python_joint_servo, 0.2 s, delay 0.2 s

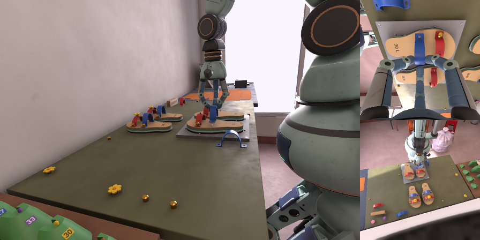R joints 16 6 142 6 24 10, 266 -80 105, 0 0 -100, 85 -52 0, 21, tips 0 -20 146, 17 10 147, -14 8 145. Torso joints 261. Base. Camera 161 571 254, 33 -90 -29, -94 -32 -8
arm.servo_j([0.275, 0.110, 2.471, 0.106, 0.415, 0.179])
arm.gripper.move(0.021)
arm.move_thumb(0.000, -0.020, 0.146)
arm.move_index(0.017, 0.010, 0.147)
arm.move_middle(-0.014, 0.008, 0.145)
torso.move(0.261)
base.move(0.000, 0.000, 0.000)

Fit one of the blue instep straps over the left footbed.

arm.servo_j([0.269, 0.133, 2.477, 0.118, 0.379, 0.179])
arm.gripper.move(0.018)
arm.move_thumb(0.000, -0.018, 0.145)
arm.move_index(0.015, 0.007, 0.146)
